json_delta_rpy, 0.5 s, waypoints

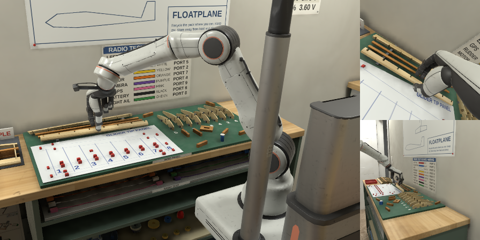R 673 357 60, 2 0 -100, 100 -6 2, 25, tips 22 43 177, 33 90 178, 9 90 178, -14 57 94, -30 55 84. Camera -654 720 669, 80 -45 -40, -47 -88 4

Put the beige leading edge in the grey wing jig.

{"arm": {"position": {"x": 0.1, "y": 0.2, "z": -18.6}, "index": {"index_x": 0.1, "index_y": 0.8, "index_z": 0.3}, "middle": {"middle_x": 0.0, "middle_y": 0.3, "middle_z": 0.1}, "ring": {"ring_x": -0.4, "ring_y": 0.1, "ring_z": -0.6}, "little": {"little_x": 0.4, "little_y": 0.0, "little_z": 0.0}}}
